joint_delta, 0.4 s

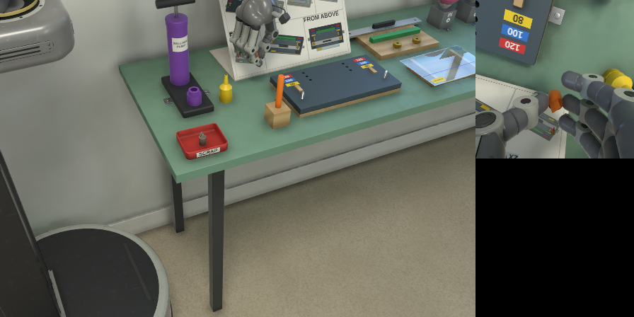R joints 19 64 39 88 -65 54 -167, 660 75 106, 0 0 -100, -98 -21 0, 14, tips 0 -19 175, 30 16 177, 0 19 178, -30 17 177. Torso joints 909. Base. Camera 28 -953 792, 37 65 -67, 88 -47 3

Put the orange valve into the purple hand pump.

R534402486668541428761486t500503499i500500500m500496499r500500500
